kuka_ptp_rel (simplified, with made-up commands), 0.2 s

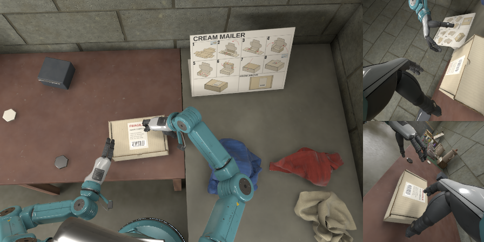R joints 65 25 -49 88 76 -80 -30, 528 -72 167, 0 0 -100, 21 98 0, 96, tips 15 -12 123, 21 105 124, 4 106 126. L joints 26 40 -66 142 140 78 -132, 429 126 162, 69 15 -70, -70 36 -61, 96, tips 15 12 123, 22 -105 124, 4 -106 125. Torso joints 292. Base. Camera 169 -182 1384, 32 3 -95, 7 -100 0

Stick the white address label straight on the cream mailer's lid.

END
